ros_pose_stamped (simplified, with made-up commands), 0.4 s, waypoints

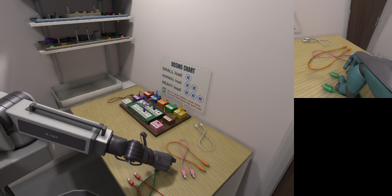R 504 -413 29, 46 27 -85, 50 -86 0, 7, tips 17 29 104, 18 66 105, 6 36 87, -9 31 78, -18 32 70. Base. Camera 71 -756 693, 60 63 -49, 71 -70 -3
pose: {position: {x: 0.5039, y: -0.4129, z: 0.0286}, orientation: {x: -0.928, y: -0.250, z: -0.266, w: 0.074}}
gripper: {position: 0.0073}
thumb: {thumb_x: 0.0171, thumb_y: 0.0291, thumb_z: 0.1043}
index: {index_x: 0.0177, index_y: 0.0664, index_z: 0.1054}
middle: {middle_x: 0.0063, middle_y: 0.0363, middle_z: 0.0874}
ring: {ring_x: -0.0086, ring_y: 0.0313, ring_z: 0.0785}
little: {little_x: -0.0182, little_y: 0.0319, little_z: 0.0705}
base: {forward: 0.0000, left: 0.0000, turn_left: 0.000}

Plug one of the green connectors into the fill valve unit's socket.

pose: {position: {x: 0.5019, y: -0.4122, z: 0.0240}, orientation: {x: -0.928, y: -0.250, z: -0.266, w: 0.074}}
gripper: {position: 0.0029}
thumb: {thumb_x: 0.0176, thumb_y: 0.0321, thumb_z: 0.1038}
index: {index_x: 0.0177, index_y: 0.0624, index_z: 0.1044}
middle: {middle_x: 0.0060, middle_y: 0.0363, middle_z: 0.0876}
ring: {ring_x: -0.0087, ring_y: 0.0310, ring_z: 0.0777}
little: {little_x: -0.0177, little_y: 0.0323, little_z: 0.0702}
